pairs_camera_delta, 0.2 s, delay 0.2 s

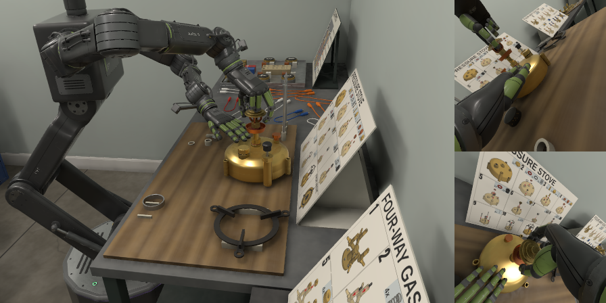R 79 -102 1090, 5 89 46, 84 21 -51, 56, tips 15 11 124, 24 83 126, 6 82 125, -10 41 64, -22 40 58. L -4 -10 1256, 29 95 12, -50 4 87, 30, tips 55 -104 74, 27 -143 97, 4 -154 101, -18 -145 98, -40 -123 85. Base. Camera 601, -5 -88 -46

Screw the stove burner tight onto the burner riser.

R: position x=+0 y=+1 z=-1 rotation rx=-1.8 ry=-38.2 rz=-20.2 grip=+1 thumb thumb_x=+0 thumb_y=+0 thumb_z=+0 index index_x=-1 index_y=-1 index_z=+0 middle middle_x=+0 middle_y=+0 middle_z=+0 ring ring_x=+0 ring_y=+0 ring_z=+2 little little_x=+1 little_y=+0 little_z=+2 | L: position x=-1 y=+13 z=+11 rotation rx=+3.2 ry=-1.7 rz=+2.3 grip=-15 thumb thumb_x=+0 thumb_y=+0 thumb_z=+0 index index_x=+0 index_y=+1 index_z=+1 middle middle_x=+1 middle_y=+27 middle_z=+22 ring ring_x=+0 ring_y=+2 ring_z=+2 little little_x=+0 little_y=+0 little_z=+0 | base forward=+0 left=+0 turn_left=+0.0
